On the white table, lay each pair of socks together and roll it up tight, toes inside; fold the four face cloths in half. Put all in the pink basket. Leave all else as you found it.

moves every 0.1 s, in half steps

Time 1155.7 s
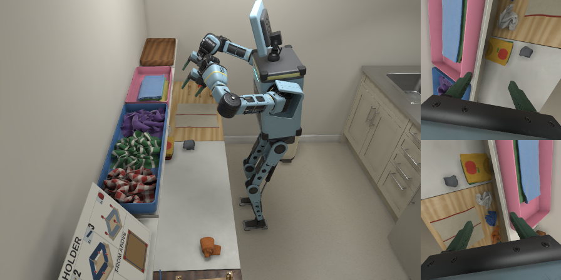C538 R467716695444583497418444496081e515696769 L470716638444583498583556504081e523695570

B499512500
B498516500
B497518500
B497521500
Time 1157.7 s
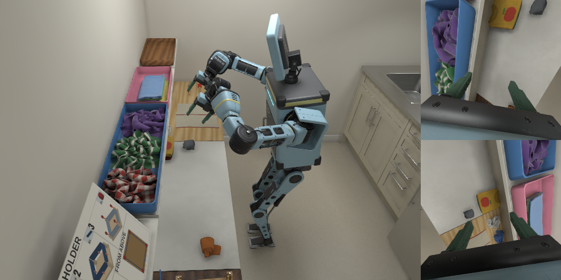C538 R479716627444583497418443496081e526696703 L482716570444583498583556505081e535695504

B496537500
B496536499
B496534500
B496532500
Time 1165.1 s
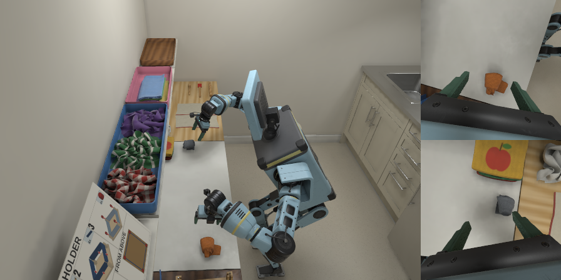C538 R479798644463593500462485591091e548766701 L498797473485596523599514507092e571765423

R493534539488530493500 L506538451506502489500
R492536536489528494500 L506538451506502489503
R492536536489528494500 L506538451506504489500
R492534536488528496500 L508538452506504489500
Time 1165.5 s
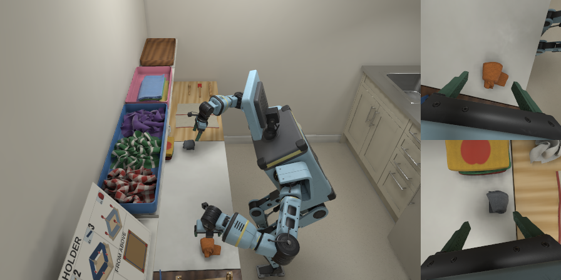C538 R477806652468595499483495598094e552768703 L499805462494596528600505506095e575767422

R495526531490524497500 L506530460505502491500
R498518521495516497500 L503522472503500495500
R498510508498508499500 L502510488501500498500
hold
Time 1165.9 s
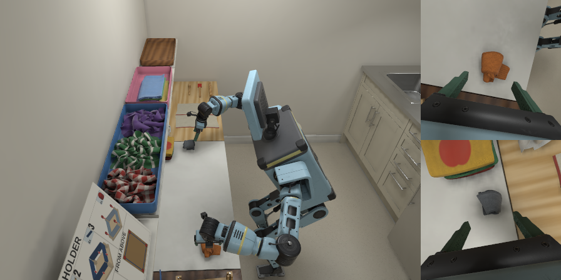C538 R476810657469595499495500600094e554769704 L500810456498595531600500505095e576767422

R500500500500500500500 L500500500
hold
L500500500500498500500
L499500502499492497500
L498502504497484496503
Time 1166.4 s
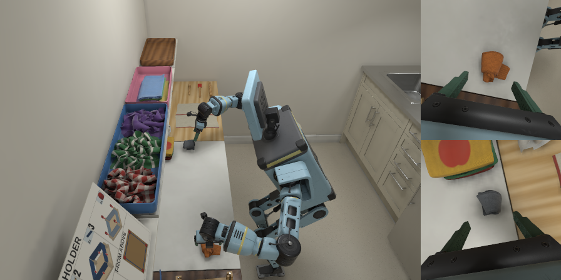C538 R476810657469595499495500600094e554769704 L500810456498595530600500506095e576767422

L499502506494476494500
L501504507493470492500
L501504507493468492500
L499504506493466492500
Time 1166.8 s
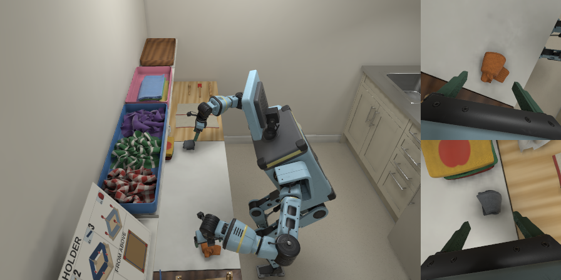C538 R476810657469595499495500600094e554769704 L500811457497597525596495528098e575768422

L501504507493466492500e496492500
Re498496499 L501502507493466492504
L501502507493466492500
L501504507493468492500
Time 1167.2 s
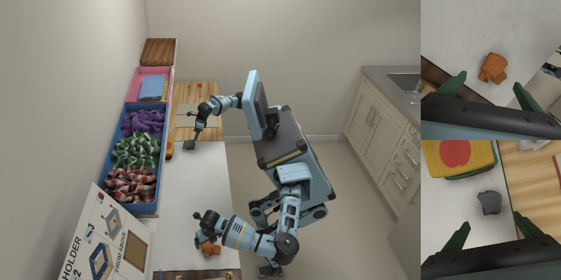C538 R476810657469595499495500600094e554768704 L500811459497598520585492552102e574766422

L502506505493468492500
L500504504493466492503
L499504506495466493500
L499506506494466494500
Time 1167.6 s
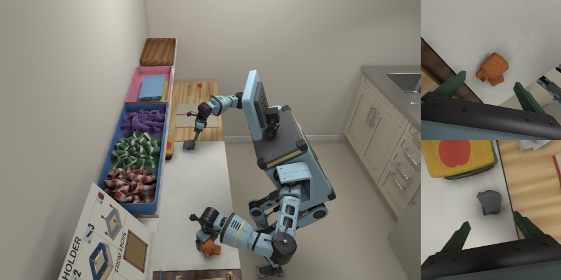C538 R476810657469595499495500600094e554768704 L500812460499599515569490572105e572767423

L502508505493466496500
L501510503495466497500
L499510502495466497500
L501510503495466497500
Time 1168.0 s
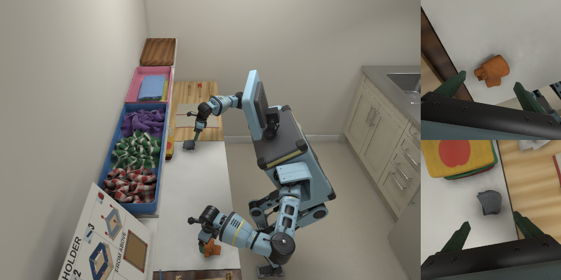C538 R476810657469595499495500600094e554768704 L500814461498600510547492588105e571767423

L501508503495466497500
L501508503495466497503
L499510502495466497500
L498510504495466497500
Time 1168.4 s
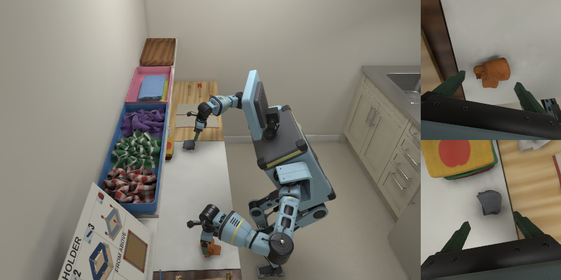C538 R476810657469595499495500600094e554768704 L500816461498600505523495597108e570768424

L500510504495466497500
L501510503493468496500
L502506501495474497500
L500504500496482498500
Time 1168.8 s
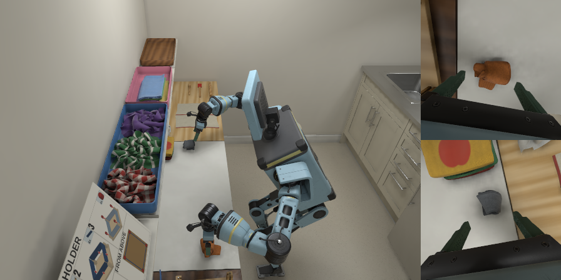C538 R476810657469595499495500600094e554768704 L500818462500600501499499600108e568769424

hold
L499502502500498500500
hold
hold
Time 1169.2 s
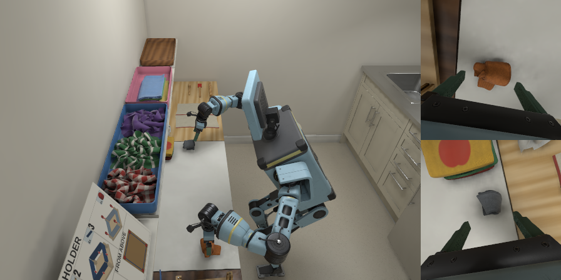C538 R476810657469595499495500600094e554768704 L500819462500600500495500600108e567769425

L502504501
L502508501
L501514503
L498518504499500502500
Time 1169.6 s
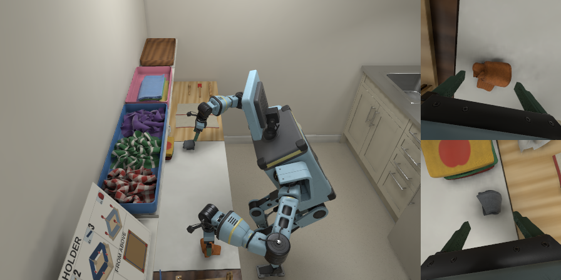C538 R476810657469595499495500600094e554768704 L500821462500600500495500600108e568770425

L498520504
L501520503
L501518503
L500518500
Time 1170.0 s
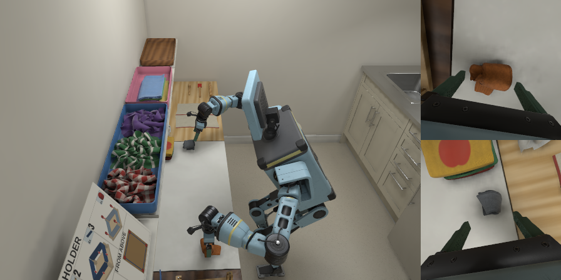C538 R476810657469595499495500600094e554768704 L500825463499600500495500600108e568771425

L500520500
L500520500
L500520500
L500518500
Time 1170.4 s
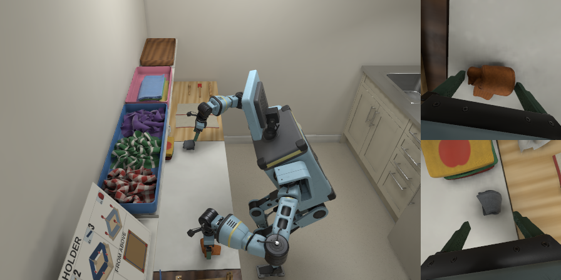C538 R476810657469595499495500600094e554768704 L500829463500600500495500600108e567772425

L500514500
L500510500
L500506500
hold
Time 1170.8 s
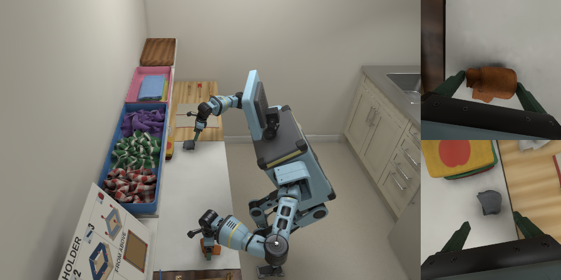C538 R476810657469595499495500600094e554768704 L500831463500600500495500600108e567773425

hold
L501500503500500500496
hold
L500500504500500500496
L500500504
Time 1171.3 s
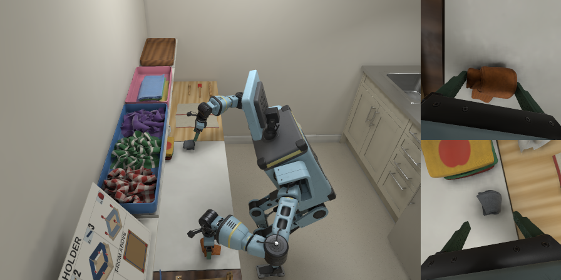C538 R476810657469595499495500600094e554768704 L500831464500600500495500600101e567773425

L500500504500500500496
L500500504
L500500504500500500496
L500500504
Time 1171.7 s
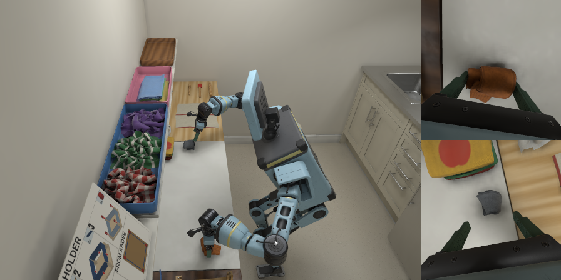C538 R476810657469595499495500600094e554768704 L500831465500600500495500600093e567773425

L500500504500500500496
L499500506
L499500506500500500496
L500500504
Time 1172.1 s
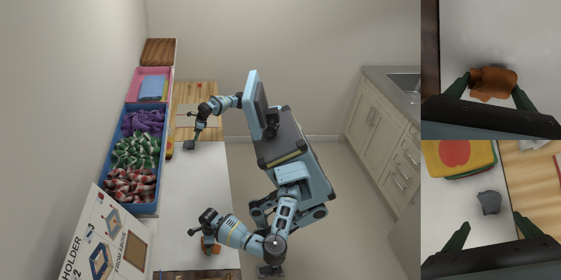C538 R476810657469595499495500600094e554768704 L500831466500600500495500600085e566773426

L501498503500500500496
hold
L500500500500500500496
hold
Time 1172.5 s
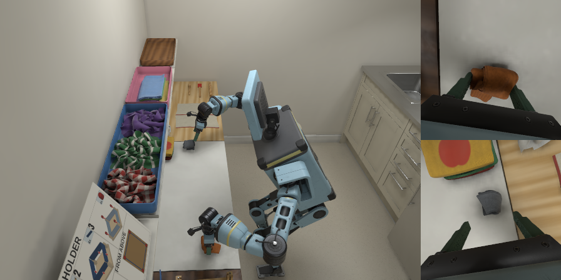C538 R476810657469595499495500600094e554768704 L500831466500600500495500600077e566773426

hold
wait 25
L499500502500500500497
L500500504500500500496
L500500504500500500506
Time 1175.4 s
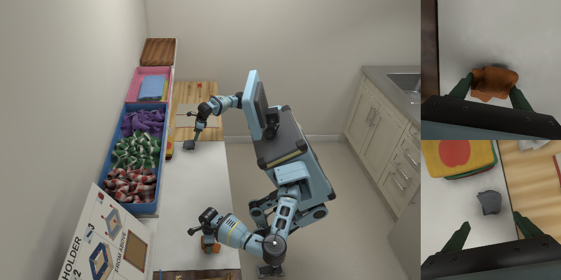C538 R476810657469595499495500600094e554768704 L500831466500600500495500600073e566774426

L501500503500500500506
L499500502500500500506
L500500504500500500506
L500500504500500500506
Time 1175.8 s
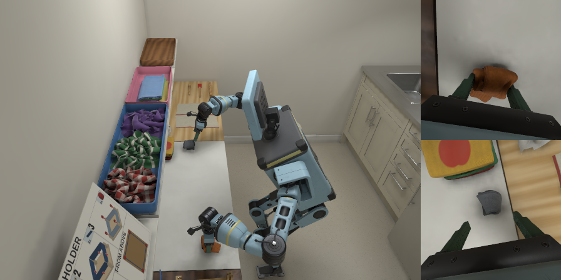C538 R476810657469595499495500600094e554768704 L500831467500600500495500600065e565774426

L501500503500500500507
hold
hold
L500500500500500500509
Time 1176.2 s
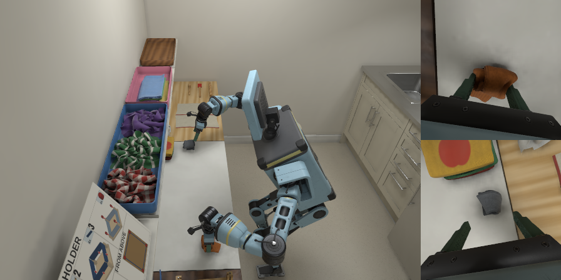C538 R476810657469595499495500600094e554768704 L500831468500600500495500600062e565774426

L499500497500500500517
hold
L499500497500500500507
hold
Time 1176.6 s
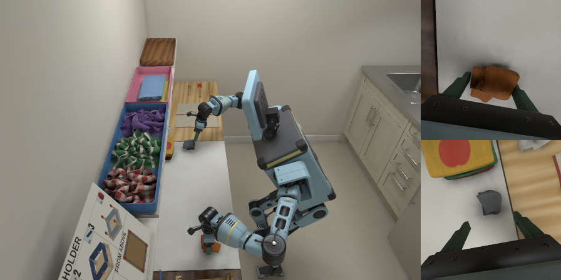C538 R476810657469595499495500600094e554768704 L500831467500600500495500600086e565774426

L501500498500500500508
L502500496
L500500496500500500508
hold
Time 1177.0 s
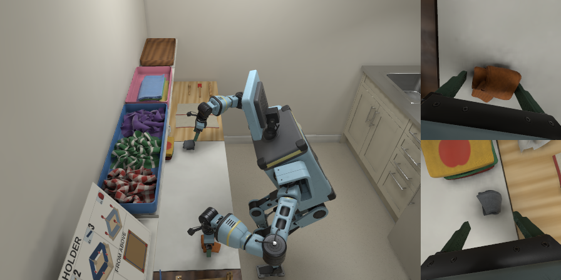C538 R476810657469595499495500600094e554768704 L500831466500600500495500600102e566774426

L499500497500500500508
hold
L501500498
hold
hold
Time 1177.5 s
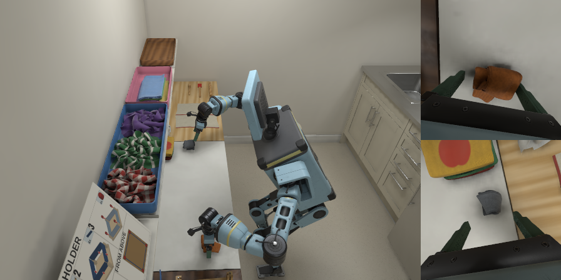C538 R476810657469595499495500600094e554768704 L500831466500600500495500600110e566774426

hold
L500490500
L500480500
L499470502
L499466502501500498500e496486500
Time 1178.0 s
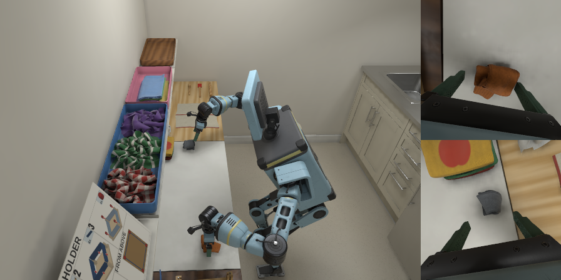C538 R476810657469595499495500600094e554768704 L500827466499600499495500600110e566773425

L499462502e496482500
L497462501
L499470502
R500500500 L500480500
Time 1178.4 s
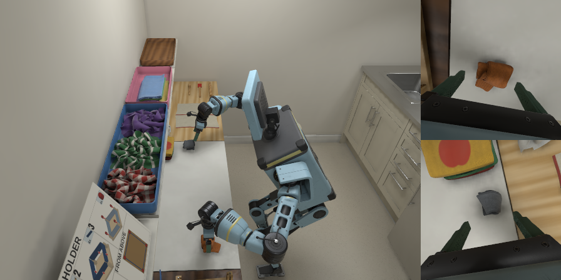C538 R476810657469595499495500600094e554768704 L500820466500600500495500600110e565770425

L500490500
hold
hold
R499500502 L500500500502508501500
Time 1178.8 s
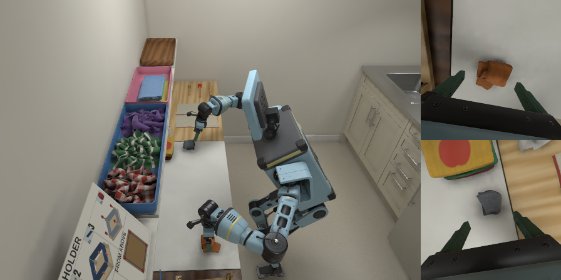C538 R476810657469595499495500600094e554768704 L500818466500600500495500600110e565769425

R498502504500500500496 L500500500504518502496
R496504503 L500498500505528503500
R495506504 L498498499507534504497
R495506504 L499498497507536504500
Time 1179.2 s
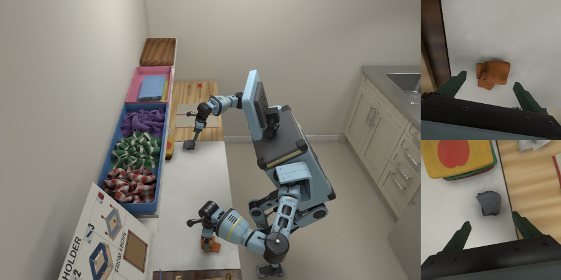C538 R475811658469595499495500600090e554768704 L500818466499600504515496599103e567769425

R495506504500500500496 L501496498507538504497
R496506503 L500496500507538504500
R496506503 L498498499507538504500
R496506503 L498498499508536502500
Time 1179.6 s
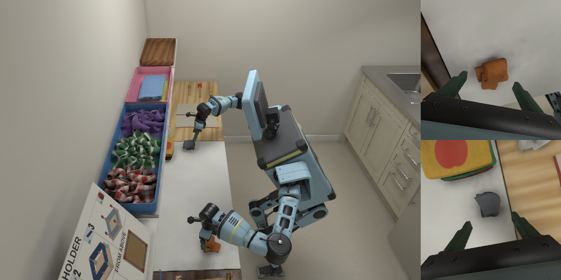C538 R474812658469595499495500600086e554769704 L500817466498600510542492590100e569769424

R495506502500500500497 L501498498508536502496
R495506502 L501498498507538504500
R496508503 L501498498506538506497
R499508502 L501500498506536506500
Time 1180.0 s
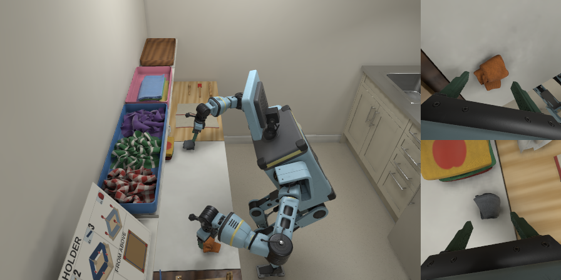C538 R473814659469595499495500600083e554769704 L500817466499599515566489574093e570769424

R499508502 L501502498507536508500
R497508501 L498502499507536508500
R497508501500500500497 L498502499507536508496
R497508501 L498504499506536510500
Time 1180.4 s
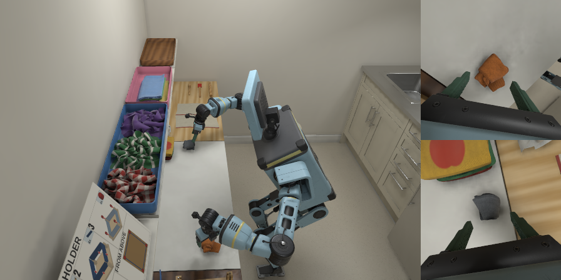C538 R473815659469595499495500600080e554770704 L500817466498598521584490553089e571770423

R496508503 L500504496506536510500e512490495
R496508503 L502502496509536509500
R497508501 L501500498509536509497
R497506501 L500504500507536508500
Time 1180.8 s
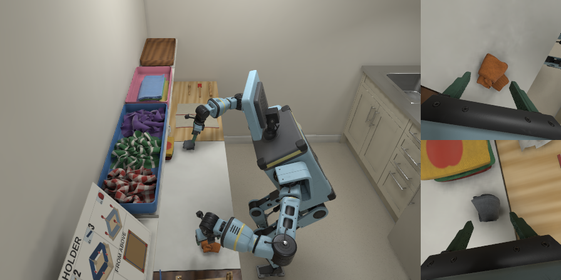C538 R472817659469595499495500600080e553771703 L500818465498596527596495527086e573769423

R497506501500500500497 L499504497506534510500
R497506501500500500497 L501502498505528507500
L501502498504520505500
R500502500
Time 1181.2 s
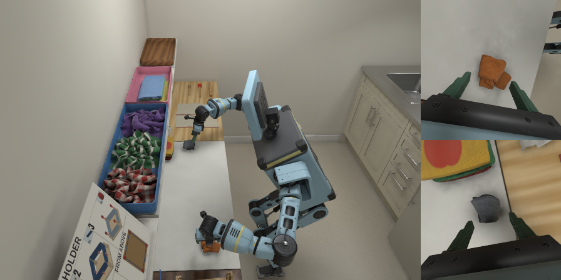C538 R472818659469595499495500600077e553771703 L500819465499595531600500506086e574769422

R500502500 L500500500
hold
hold
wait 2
R498504499 L500504500
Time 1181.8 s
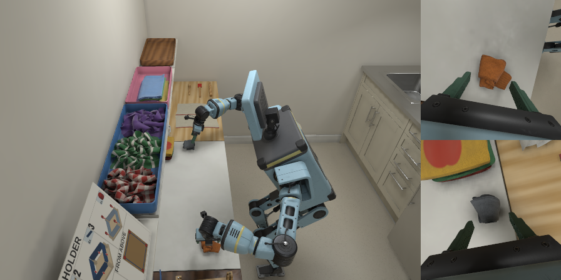C538 R471819659469595499495500600077e553771703 L500819465499595531600500505086e574769422

R497510501 L501508503
R496516500 L500514504
R496518500 L500518504
R494518499 L500518504
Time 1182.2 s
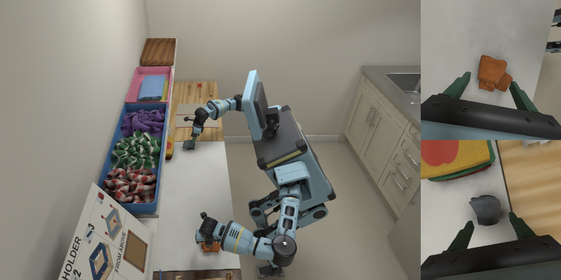C538 R471822659469595499495500600077e553772703 L500822465499595531600500505086e574770423

R493518501 L500518504
R494520499 L499518506500502500500
R494520499 L499518506
R495520502e498498499 L502518505
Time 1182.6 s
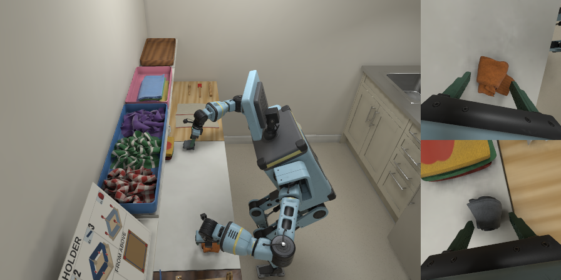C538 R469826659470595499495500600077e552774702 L500826467499595531600500504086e573771423

R495518502 L502518505
R493518501499500502500 L500518504
R496520500 L500518504
R496516500 L501514503497500501500
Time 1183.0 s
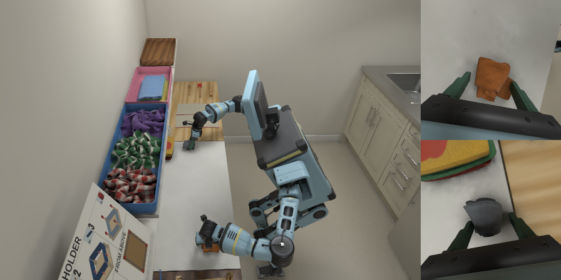C538 R468830659469595498495500600077e551774702 L500830468499595531600500504086e573772423

R498510499 L501510503
R498504499 L499504502500500500500
hold
hold
R500500500
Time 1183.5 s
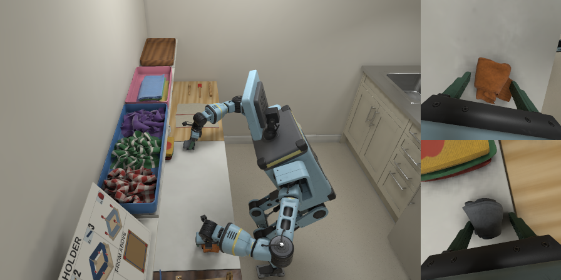C538 R468831659469595498495500600077e551774702 L500831468499595530600500504086e572772423

R500500500500500500497 L500500500500500500497
L500500500500500500496
R500500500500500500497
L500500500500500500497
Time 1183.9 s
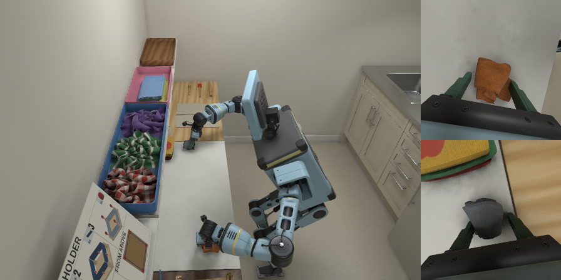C538 R468831659469595498495500600072e551774702 L500831468499595530600500504082e572772423

hold
hold
R500500500500500500497 L500500500500500500497
hold
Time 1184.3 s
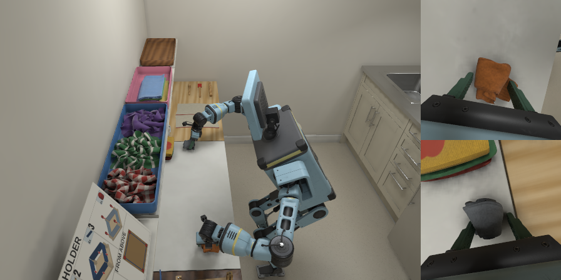C538 R468831659469595498495500600069e551774702 L500831468499595530600500504076e572772423

R500500500500500500497 L500500500500500500497
hold
R500500500500500500497 L500500500500500500497
hold
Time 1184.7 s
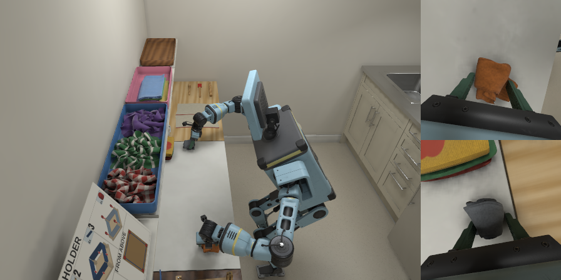C538 R468831659469595498495500600063e551774702 L500831468499595530600500504070e572772423

R500500500500500500497 L500500500500500500497
hold
R500500500500500500497 L500500500500500500497
hold
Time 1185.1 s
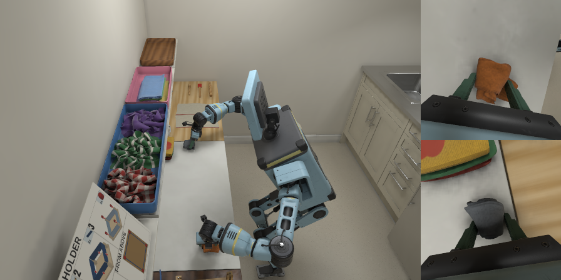C538 R468831659469595498495500600057e551774702 L500831468499595530600500504064e572772423

L500500500500500500497
hold
hold
hold
R500500500500500500497 L500500500500500500497
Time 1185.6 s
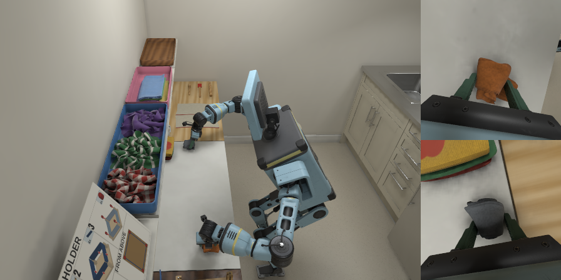C538 R468831659469595498495500600057e551774702 L500831468499595530600500504061e572772423

R500500500500500500508 L500500500500500500496
R500500500500500500497
L500500500500500500497
hold
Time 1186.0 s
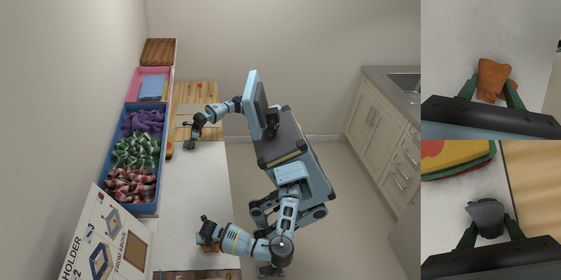C538 R468831659469595498495500600055e551774702 L500831468499595530600500504054e572772423

R500500500500500500508 L500500500500500500497
hold
R500500500500500500497
hold
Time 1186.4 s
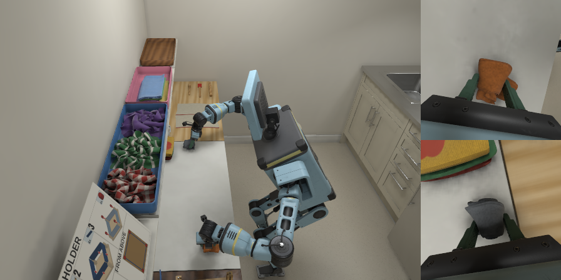C538 R468831659469595498495500600050e551774702 L500831468499595530600500504051e572772423

hold
R500500500500500500497 L500500500500500500497
L500500500500500500508
R500500500500500500497 L500500500500500500497
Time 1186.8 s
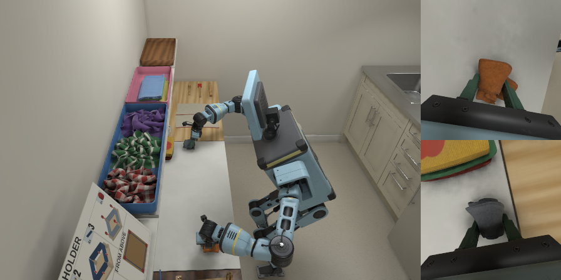C538 R468831659469595498495500600047e551774702 L500831468499595530600500504049e572772423

hold
R500500500500500500497
L500500500500500500508
hold
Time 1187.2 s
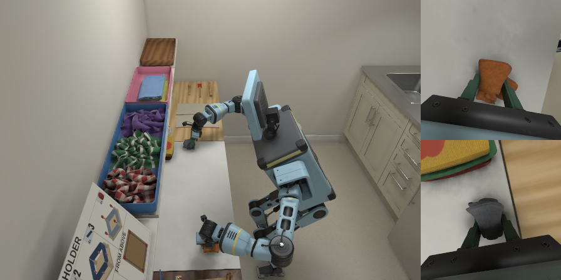C538 R468831659469595498495500600041e551774702 L500830468499595530600500504046e572772423

L500500500500500500497
hold
hold
R500500500500500500497 L500500500500500500497
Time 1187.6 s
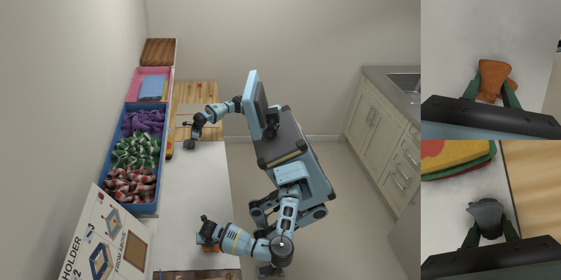C538 R468831659469595498495500600041e551774702 L500830468499595530600500504043e572772423

R500500500500500500508
R500500500500500500497 L500500500500500500497
hold
hold
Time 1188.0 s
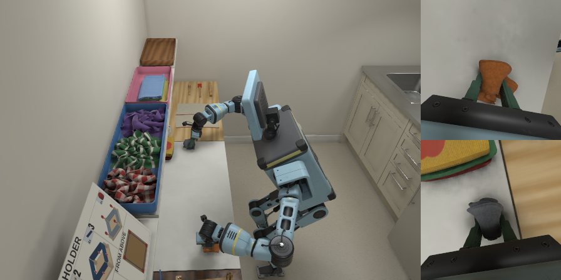C538 R468831659469595498495500600035e551774702 L500830468499595530600500504037e572772423

hold
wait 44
R500500500500500500497 L500500500500500500497
R500500500500500500508 L500500500500500500508
R500500500500500500497 L500500500500500500497
